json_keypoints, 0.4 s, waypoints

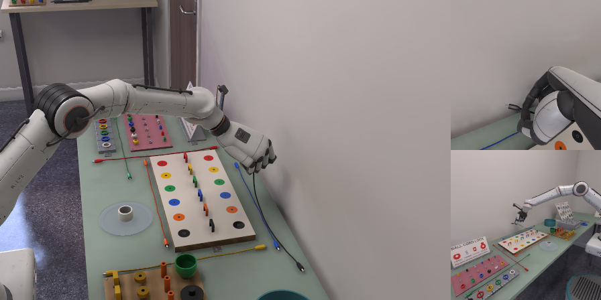R 835 350 121, 30 33 -90, 74 -67 0, 0, tips 25 55 155, 27 74 157, 9 64 89, -14 60 80, -31 60 72. Base. Camera 349 -898 1002, 25 81 -53, 96 -27 4
{"arm": {"points": [799.0, 311.2, 228.9, 827.5, 357.0, 121.2, 842.3, 343.6, 121.3], "thumb": [25.1, 55.5, 154.8], "index": [26.6, 74.3, 156.9], "middle": [9.2, 64.1, 89.3], "ring": [-14.4, 60.3, 79.8], "little": [-31.2, 59.6, 72.4]}, "base": [0.0, 0.0, 0.000]}

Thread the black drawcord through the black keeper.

{"arm": {"points": [798.8, 311.0, 231.7, 826.9, 356.7, 123.9, 842.2, 342.8, 124.0], "thumb": [24.4, 59.7, 152.9], "index": [27.0, 70.2, 154.9], "middle": [9.2, 63.4, 89.7], "ring": [-14.8, 60.5, 79.8], "little": [-30.3, 58.8, 73.1]}, "base": [0.3, -0.7, 0.000]}
